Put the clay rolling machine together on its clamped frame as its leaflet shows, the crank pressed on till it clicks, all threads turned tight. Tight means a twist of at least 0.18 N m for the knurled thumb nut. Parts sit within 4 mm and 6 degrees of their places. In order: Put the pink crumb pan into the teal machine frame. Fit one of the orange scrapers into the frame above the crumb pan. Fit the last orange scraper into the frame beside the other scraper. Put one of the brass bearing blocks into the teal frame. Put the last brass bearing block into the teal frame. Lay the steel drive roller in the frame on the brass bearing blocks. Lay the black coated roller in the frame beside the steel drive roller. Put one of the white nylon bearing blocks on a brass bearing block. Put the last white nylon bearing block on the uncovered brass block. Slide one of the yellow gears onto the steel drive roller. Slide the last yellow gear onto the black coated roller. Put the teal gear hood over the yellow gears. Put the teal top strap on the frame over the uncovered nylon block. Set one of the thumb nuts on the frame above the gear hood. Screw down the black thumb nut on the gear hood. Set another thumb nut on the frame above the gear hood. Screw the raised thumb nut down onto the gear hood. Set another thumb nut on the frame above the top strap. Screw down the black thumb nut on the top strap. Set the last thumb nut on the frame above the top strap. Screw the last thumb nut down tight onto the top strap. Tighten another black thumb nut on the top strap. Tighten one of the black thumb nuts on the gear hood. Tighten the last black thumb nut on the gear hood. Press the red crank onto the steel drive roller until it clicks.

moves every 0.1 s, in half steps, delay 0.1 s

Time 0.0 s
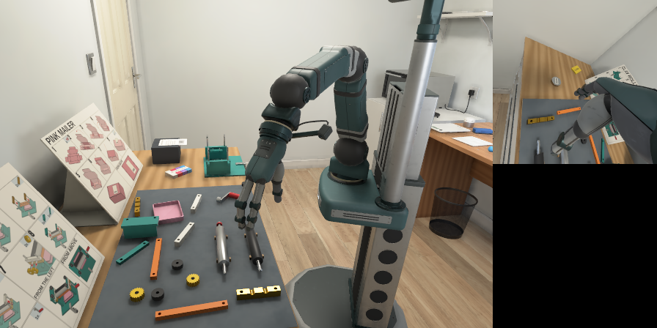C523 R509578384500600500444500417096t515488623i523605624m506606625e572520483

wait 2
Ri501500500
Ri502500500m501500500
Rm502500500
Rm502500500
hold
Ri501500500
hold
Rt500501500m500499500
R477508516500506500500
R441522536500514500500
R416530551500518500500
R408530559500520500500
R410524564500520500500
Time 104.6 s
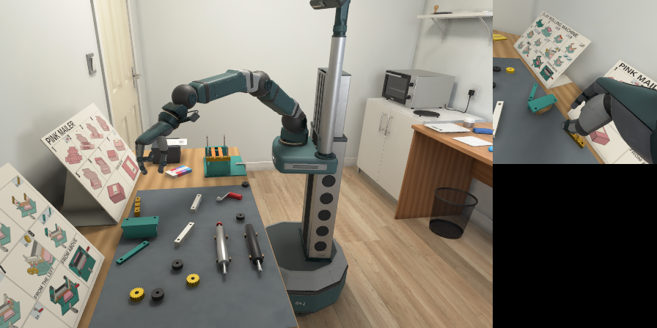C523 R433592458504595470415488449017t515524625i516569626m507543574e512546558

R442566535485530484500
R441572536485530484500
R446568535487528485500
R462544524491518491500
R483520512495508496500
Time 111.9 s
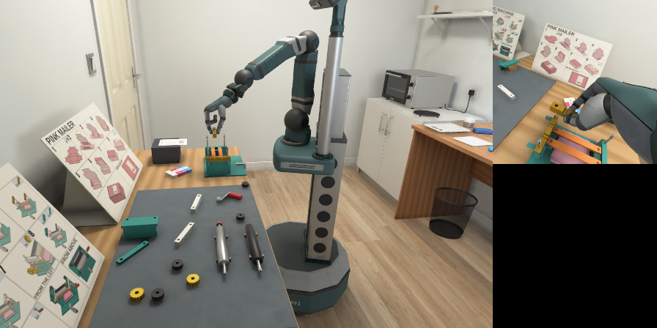C523 R470587542500590456400496491001t517536625i517558626m507545562e566511617

B491501439
B490501435
B489501431
B489501427
B488501424
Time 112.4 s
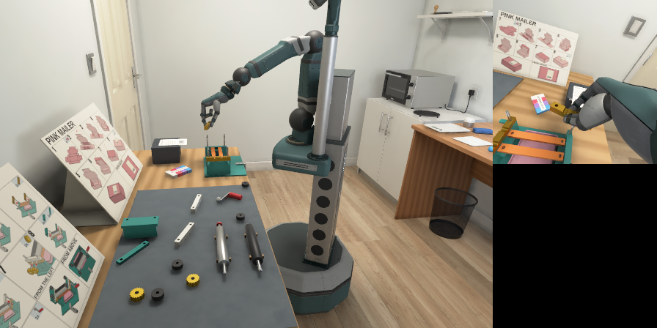C523 R462587567489590457401496515001t517536625i517558626m507545562e573511618

B487501421
R501498503 B487501418
B487501416
B487501414
B487501414
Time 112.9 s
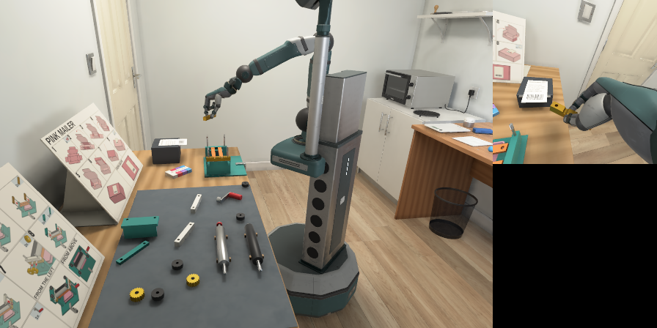C523 R461587605476590463412496547001t517536625i517558626m507545562e583511615

B487501414
B487501415
B487501416
B487501417
B487501419
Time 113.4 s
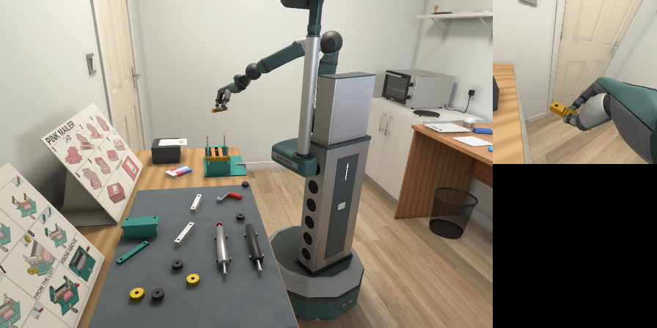C523 R472587638466590472431496572001t517536625i517558626m507545562e591511610

B488501422
B489501426
B489501429
B489501433
B490501438
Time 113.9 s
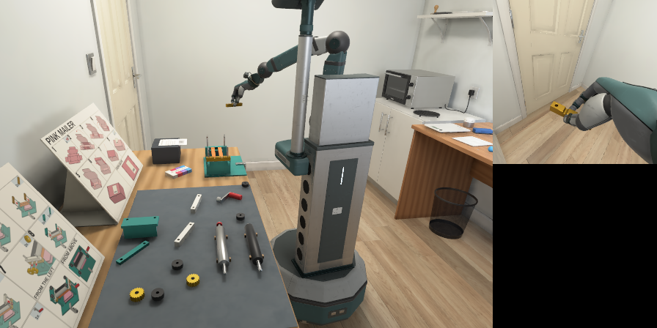C523 R487587661460590482451496587001t517536625i517558626m507545562e595511605

R500500500 B491501444
B492501449
B493501455
R500498500 B494501461
B495501468
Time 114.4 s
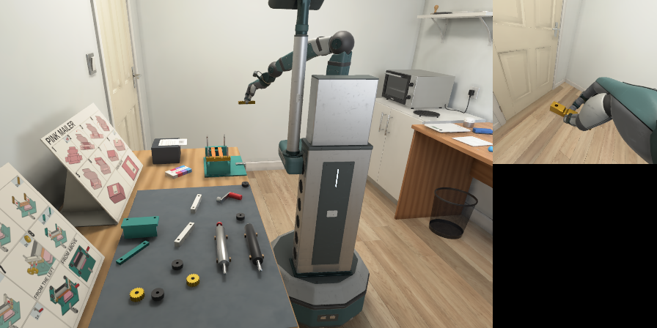C523 R503587676457590490469496595001t517536625i517558626m507545562e598511600

B496501474
B498501481
R500498500t504528488i505472486 B499501488
R498500499
B497501499
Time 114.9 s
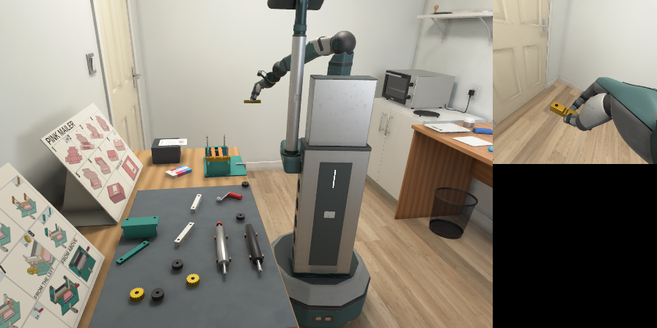C523 R510587681456590493476496597001t517536625i516558626m507545562e599511597

B492501502
B485501505
B478500509
B471500513
B466500514
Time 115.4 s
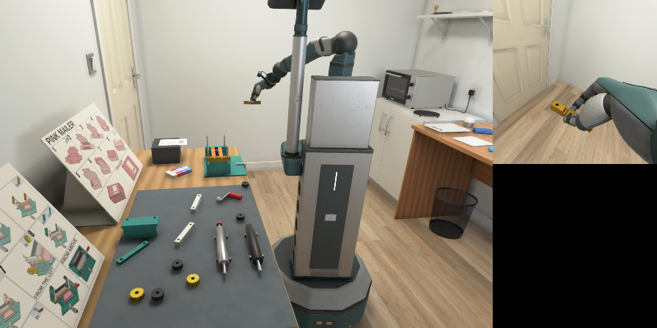C523 R508587671456590492475496597001t518536625i516558625m507545562e599511589

B460500515
B455499518
B450499520
R501498498 B445499520
B440498520
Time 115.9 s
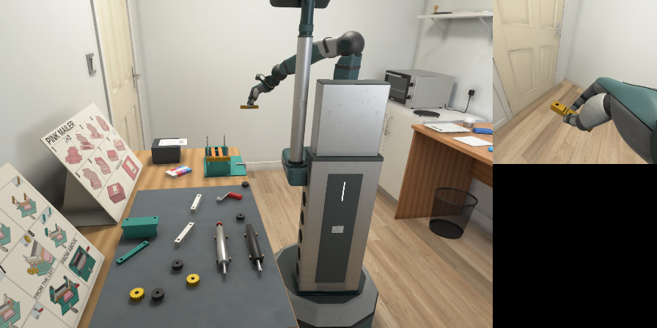C523 R505587646457590491471496596001t518536625i516558625m507545562e599511570

B436498521
Rt502528488 B433498521
B430498520
B429498521
B427498520
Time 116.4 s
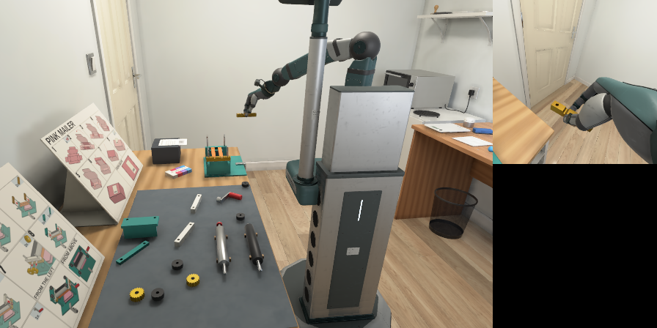C523 R501587604457590487464496593001t517536625i516558625m507545562e600511536

B426498521
B425498520
B425498520
B426498519
B428498518
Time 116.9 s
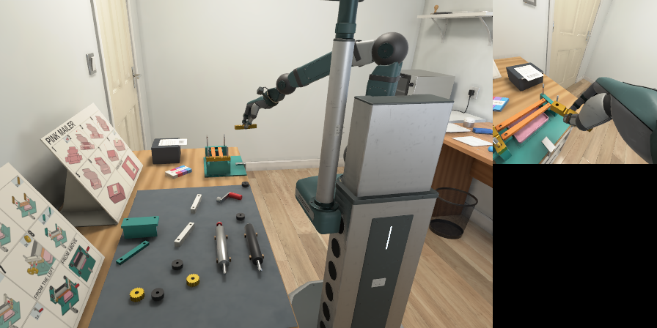C523 R501587552459590484456496590001t517536625i516558625m507545562e606511489

B430498518
R502498501 B432498517
B435498516
B439498515
B443499514
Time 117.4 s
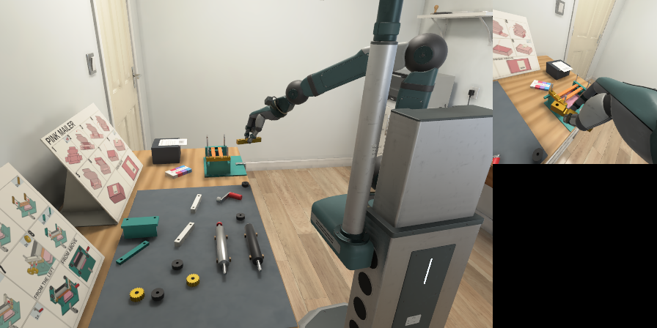C523 R504587514460590481450496587001t517536625i516558625m507545562e612511461

Rt501528488 B447499512
B452499512
B458499511
B464499509
B469499507
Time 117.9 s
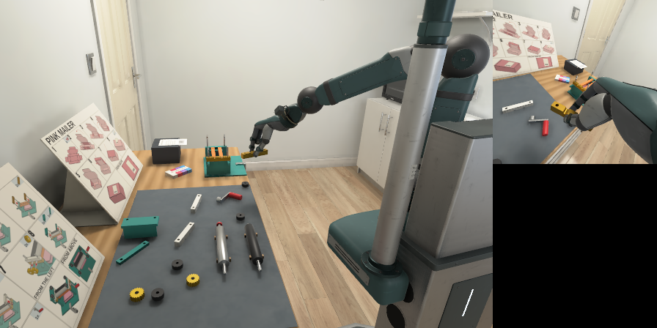C523 R508587482461590479446496584001t516536625i516558625m507545562e620511432

B475499505
B482499503
R499500502 B489499503
hold
B499499505
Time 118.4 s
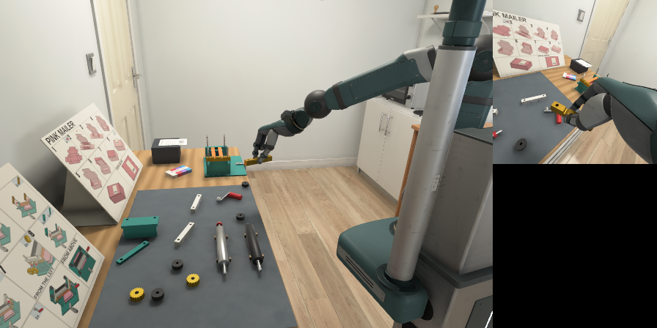C523 R510587472461590479445496584001t516536625i516558625m507545562e623511423

B501499511
B501499520
B502500528
B502500535
R501498498 B503500541
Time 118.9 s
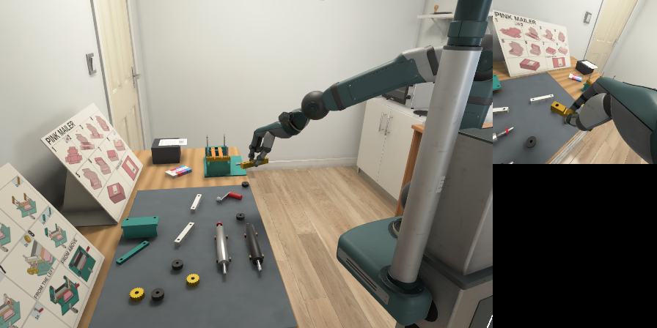C523 R507587466462590476440496580001t516536625i516558625m507545562e622511424

B504500547
B504500553
R498500499 B504500559
B505500564
B506500569
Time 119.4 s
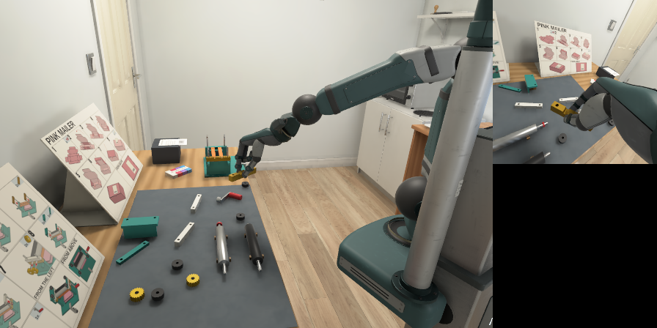C523 R497587442468590469424496565001t516536625i516558625m507545562e618511426

B506500574
B506500578
B506500581
B506500583
B507500586
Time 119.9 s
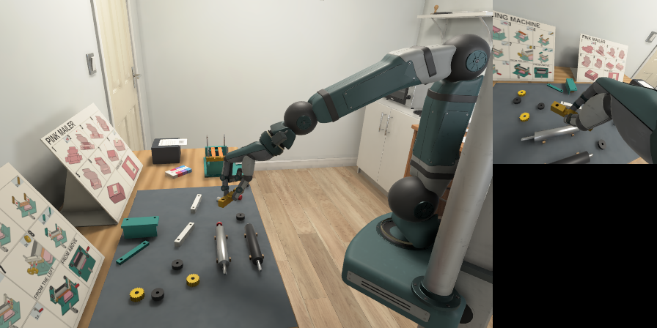C523 R492587413477590462410496544001t516536625i516558625m507545562e614511427

B507500587
B507500588
B507500588
B507500586
B506500585
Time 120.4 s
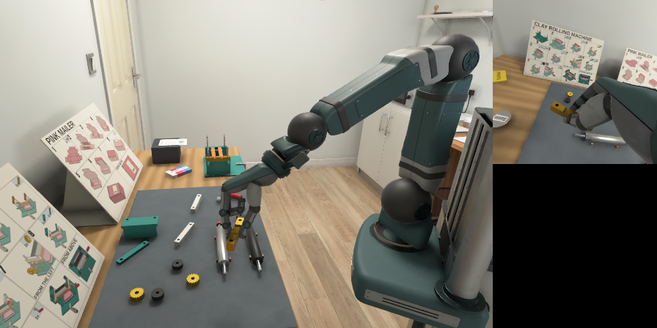C523 R497587376490590457401496514001t516536625i516558625m507545562e609511428

Rt501528488i506471485 B506500582
B506500579
B506500576
B506500572
B506500565
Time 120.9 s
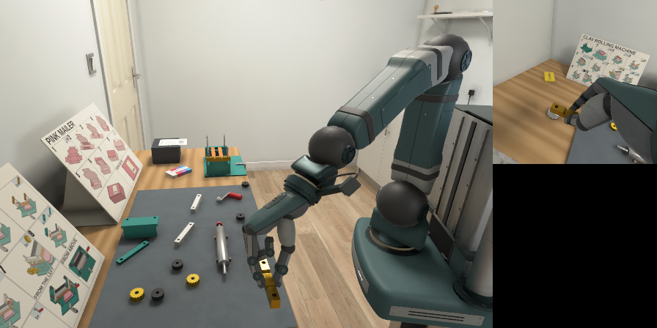C523 R512587344503590456401496485001t515536625i516558625m507545562e604511426

B505499560
B504499555
B504499548
B504499540
R499500502 B503499534
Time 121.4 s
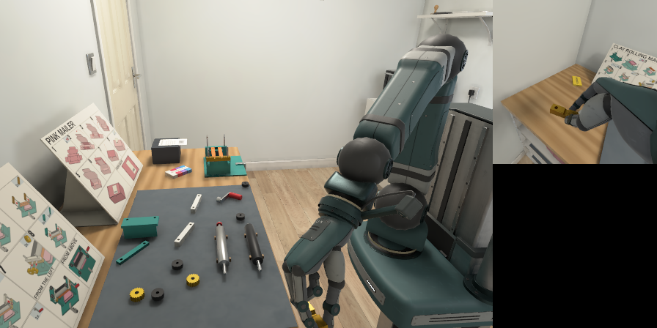C523 R527587326512590457406496466001t514536625i516558625m507545562e600511424

Rt505528488 B502499527
R499498502 B502499519
B502499510
hold
hold
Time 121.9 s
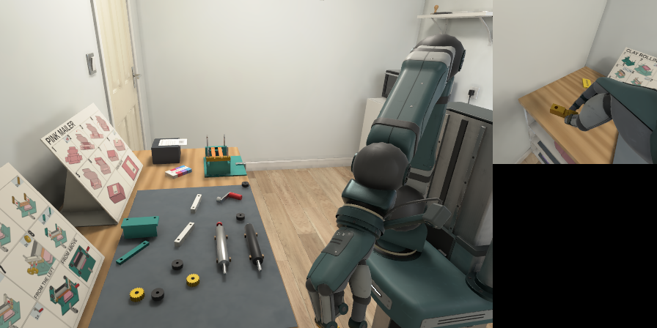C523 R533587320515590458409496459001t514535625i516558625m507545562e599511423

hold
hold
R460498519500512500500 B500500500
R418498539500522500500
R398500547500526500500
R398500547500526500500
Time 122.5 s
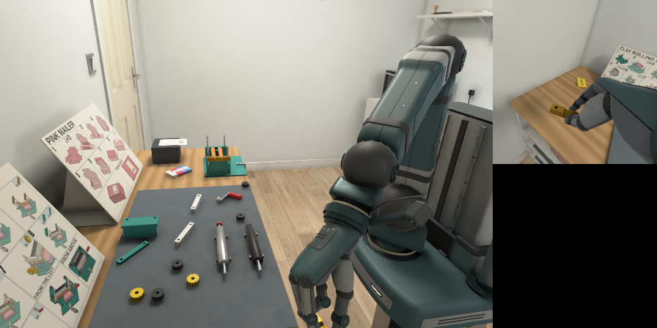C523 R525587323512589457406496466001t514535625i516558625m507545562e598511422

R397500549500526500500
R395500550500524500500
R394498552502524501500t506528488i506472486
R394498552500522500500
R396498553500522500500
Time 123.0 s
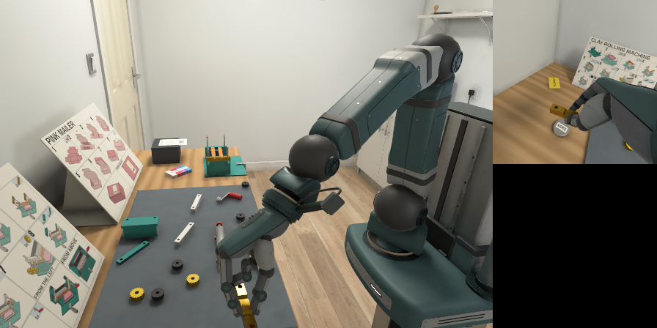C523 R496587336502590456401497489001t515535625i516558625m507545562e589511413

R399500556499522502500
R403500565499522502500
R412500576500522500500
R421498584500522500500
R428498592500522500500
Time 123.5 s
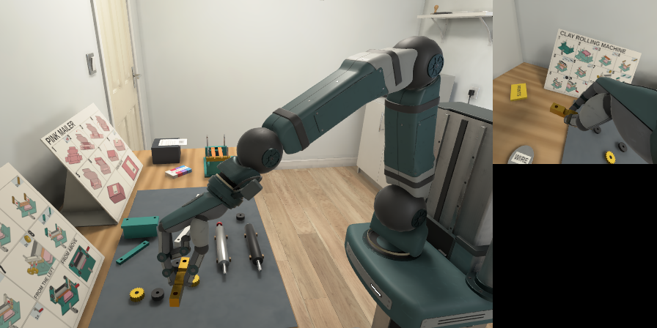C523 R473587350495589456400497507001t515535625i516558625m507545562e580512410

R433498597499522502500
R435500597499522502500
R436498598500522500500
R438498599500522500500
R436498600502520501500
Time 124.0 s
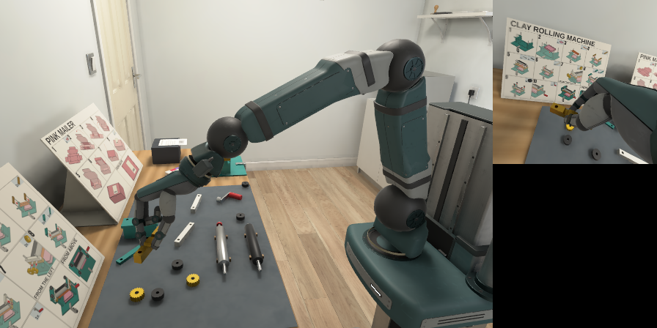C523 R454587375485589458404498529001t515535625i516558625m507545562e571514412

R436500598502520501500
R439500597500520500500
R441498598500520500500
R448498602500518500500
R455500605502518501500
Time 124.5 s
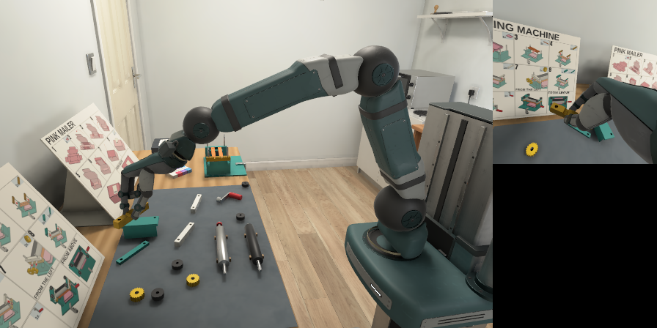C523 R439587398479589461410498544001t515535625i516558625m507545562e562517415

R469500609501520503500
R482498613499520502500
R491498613500520500500
R495498615500520500500
R495500615500520500500
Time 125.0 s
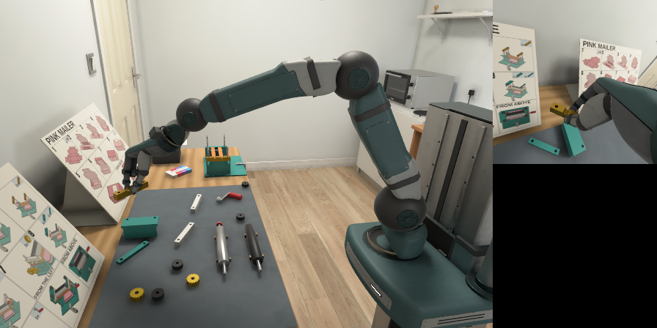C523 R431587426472589465419498559001t515535625i516558625m507545562e556519421

R495500615500518500500
R495498615500518500500
R498500614500518500500
R498500614500518500500
R496498613500518500500
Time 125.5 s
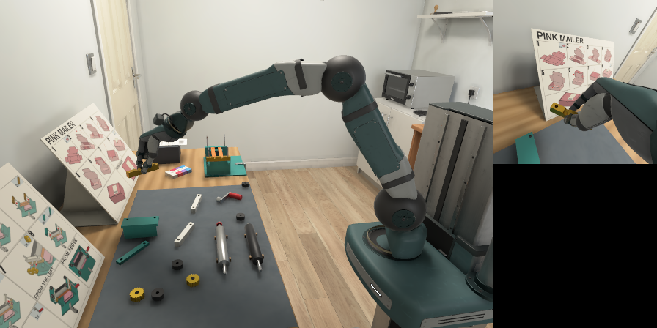C523 R429587455467589470431499572001t516535625i516558625m507545562e552522429

R496498613502518501500
R500500613502516501500
R507500613500516500500
R516498611500518500500
R531498607499518502500
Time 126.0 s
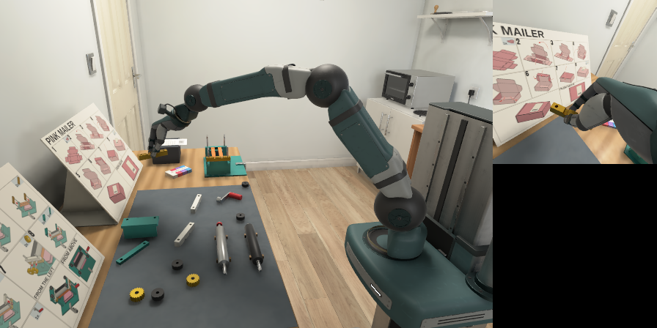C523 R429587487463590476444499583001t516535625i516558625m507545562e546529441

R542498604500518500500
R549498603500518500500
R553500600502518501500
R555498599502518501500
R554498598500516500500
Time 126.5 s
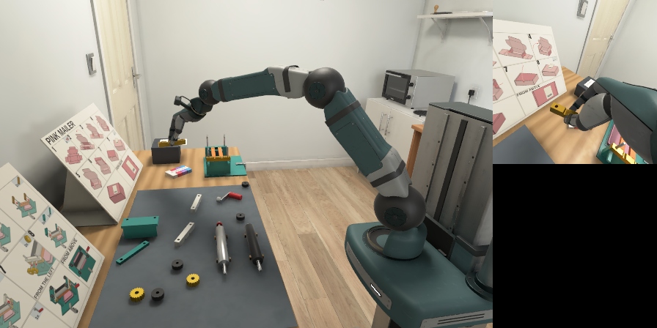C523 R440587514458589482458499591001t516535625i516558625m507545562e549531449

R553500600500516500500
R555500601500518500500
R555498599500518500500
R555498599500516500500
R553500600500516500500
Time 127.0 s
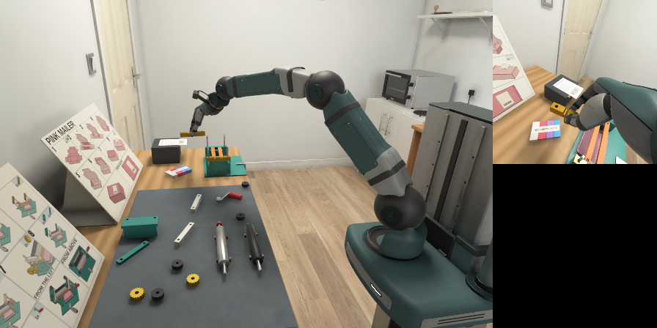C523 R454587540456589489473499596001t516535625i516558625m507545562e551535459

R553498600500516500500
R555498599500516500500
R553502593500514500500
R540524570502510501500
R524544542502506501500
